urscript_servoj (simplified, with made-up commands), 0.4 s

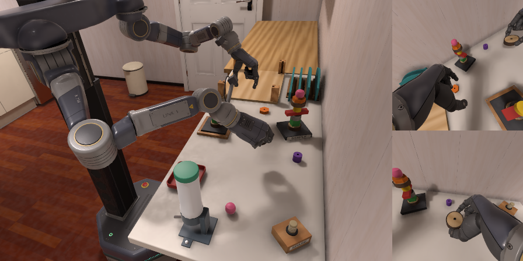R joints 31 69 -84 79 45 -49 78, 641 -51 105, 11 50 -86, 98 -21 1, 29, tips 15 16 124, 16 75 125, 6 45 63, -10 43 56, -22 42 51. L joints 57 65 -71 101 55 -75 37, 540 216 153, -1 -20 -98, -100 2 0, 37, tips 15 -11 124, 15 -82 126, 6 -44 74, -10 -40 66, -21 -39 59. Torso joints 601. Base. Camera 719 -700 609, -33 74 -59, 93 36 -8
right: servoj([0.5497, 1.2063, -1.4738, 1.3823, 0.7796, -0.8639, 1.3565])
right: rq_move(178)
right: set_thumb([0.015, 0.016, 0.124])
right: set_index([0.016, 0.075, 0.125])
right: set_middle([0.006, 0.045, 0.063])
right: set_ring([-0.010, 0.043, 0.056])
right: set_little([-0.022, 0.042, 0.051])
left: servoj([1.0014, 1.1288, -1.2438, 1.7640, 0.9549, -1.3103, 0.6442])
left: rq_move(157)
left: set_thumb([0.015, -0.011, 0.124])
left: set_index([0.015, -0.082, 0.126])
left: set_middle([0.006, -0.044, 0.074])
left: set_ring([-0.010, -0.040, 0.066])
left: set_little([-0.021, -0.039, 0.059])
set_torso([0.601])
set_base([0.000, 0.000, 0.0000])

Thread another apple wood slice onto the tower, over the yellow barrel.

right: servoj([0.5528, 1.2556, -1.4656, 1.5936, 0.9029, -0.9277, 1.2723])
right: rq_move(218)
right: set_thumb([0.016, 0.031, 0.122])
right: set_index([0.016, 0.061, 0.123])
right: set_ring([-0.010, 0.044, 0.055])
right: set_little([-0.021, 0.041, 0.051])
left: servoj([1.0006, 1.1335, -1.2405, 1.7493, 0.9503, -1.3078, 0.6431])
left: rq_move(156)
left: set_middle([0.006, -0.044, 0.075])
left: set_little([-0.021, -0.039, 0.060])
set_base([0.000, 0.000, -0.0002])
